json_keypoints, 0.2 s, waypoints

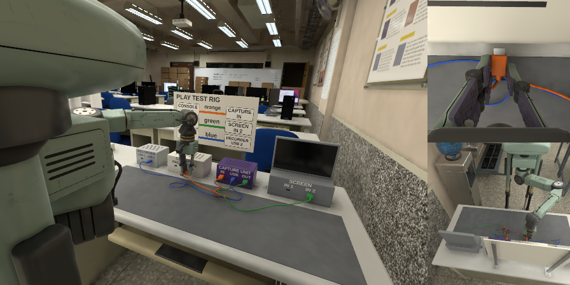R 767 72 49, 2 1 -100, 0 -100 -1, 19. Base. Camera 33 -322 435, 90 33 -28, 36 -93 5
{"arm": {"points": [764.3, 71.1, 169.1, 766.6, 91.6, 49.2, 766.5, 52.6, 48.9]}, "base": [0.0, 0.0, 0.000]}

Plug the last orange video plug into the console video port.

{"arm": {"points": [771.5, 72.1, 169.1, 773.6, 88.2, 49.2, 773.8, 58.1, 49.0]}, "base": [0.2, 0.0, 0.000]}
